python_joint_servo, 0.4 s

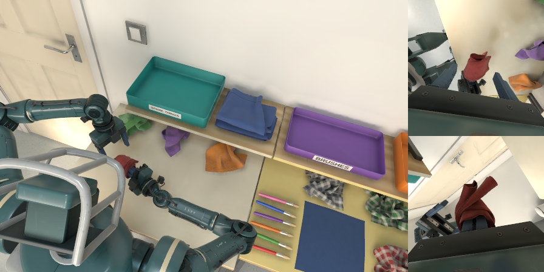R joints 54 33 -89 119 -55 -17 -136, 377 109 215, 34 94 7, -36 20 -91, 4. L joints 106 45 -90 113 112 -89 138, 387 129 282, -7 -17 -98, 94 -35 0, 82. Torso joints 325. Base. Camera -83 -305 1167, 59 14 -80, 33 -94 7
right.servo_j([0.936, 0.584, -1.546, 2.076, -0.968, -0.289, -2.378])
right.gripper.move(0.004)
left.servo_j([1.857, 0.786, -1.563, 1.964, 1.963, -1.549, 2.417])
left.gripper.move(0.082)
torso.move(0.325)
base.move(0.000, 0.000, 0.000)

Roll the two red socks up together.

right.servo_j([1.326, 0.556, -1.841, 2.143, -0.518, -0.438, -2.524])
right.gripper.move(0.000)
left.servo_j([1.763, 0.882, -1.537, 1.940, 2.009, -1.471, 2.293])
